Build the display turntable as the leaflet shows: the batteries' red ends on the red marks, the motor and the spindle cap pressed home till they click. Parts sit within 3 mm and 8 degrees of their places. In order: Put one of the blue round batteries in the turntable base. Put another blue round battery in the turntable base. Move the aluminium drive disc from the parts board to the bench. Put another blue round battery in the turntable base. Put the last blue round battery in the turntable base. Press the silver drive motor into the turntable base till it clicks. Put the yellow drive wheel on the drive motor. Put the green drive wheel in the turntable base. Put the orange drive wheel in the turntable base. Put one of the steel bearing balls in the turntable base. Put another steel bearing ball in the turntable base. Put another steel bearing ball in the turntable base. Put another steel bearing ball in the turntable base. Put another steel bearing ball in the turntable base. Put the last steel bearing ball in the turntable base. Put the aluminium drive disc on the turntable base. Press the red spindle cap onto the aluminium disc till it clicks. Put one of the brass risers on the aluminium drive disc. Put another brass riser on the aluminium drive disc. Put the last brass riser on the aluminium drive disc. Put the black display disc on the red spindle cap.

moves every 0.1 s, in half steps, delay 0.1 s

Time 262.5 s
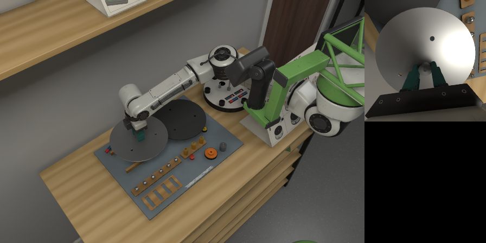C550 R460753444499600501556501417032e541670461

R586492572e578482569
R586494572e579482562
R584494571e579482554
R584492571e582480548
R585494569e581486543
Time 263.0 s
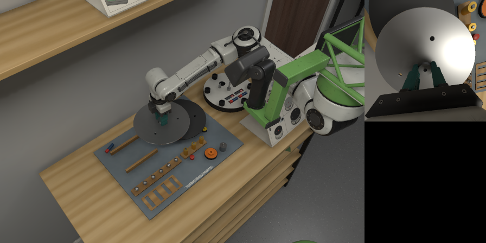C550 R483752463499600500556501417032e563665479

R584492571e585486538
R584494571e584488533
R584494571e584486527
R584494568e580486522
R582492570e577484516
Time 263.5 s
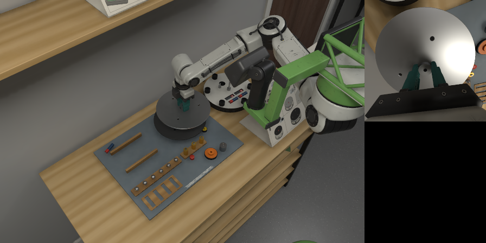C550 R506751482500600500556500417032e586661489

R584494571e575486512
R584494571e578490509
R584492571e576488505
R584492571e571488501
R584494571e568490499
